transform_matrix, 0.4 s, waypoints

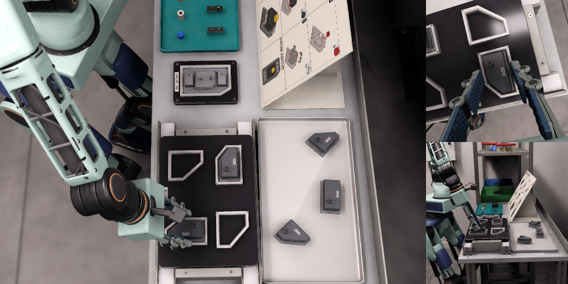R 424 -314 107, 37 15 -91, 38 -93 0, 46. Camera 571 -528 1229, -13 34 -93, 94 35 0
matrix: 0.847 0.377 0.374 0.424 0.345 -0.926 0.152 -0.314 0.404 0.000 -0.915 0.107; gripper: 0.046

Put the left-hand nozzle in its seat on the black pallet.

matrix: 0.805 0.473 0.358 0.447 0.433 -0.881 0.191 -0.268 0.406 0.001 -0.914 0.151; gripper: 0.060
